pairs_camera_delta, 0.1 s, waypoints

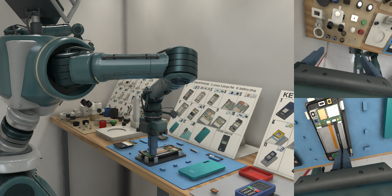R 21 194 1080, -1 99 17, 59 14 -80, 4. L -358 -145 1549, -1 99 17, 60 14 -79, 110. Base. Camera 415, 1 -99 -17

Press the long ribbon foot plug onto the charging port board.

R: position x=-1 y=+12 z=+2 rotation rx=-0.4 ry=-0.4 rz=+0.1 grip=+3 | L: position x=+0 y=+0 z=+0 | base forward=+0 left=+0 turn_left=+0.1
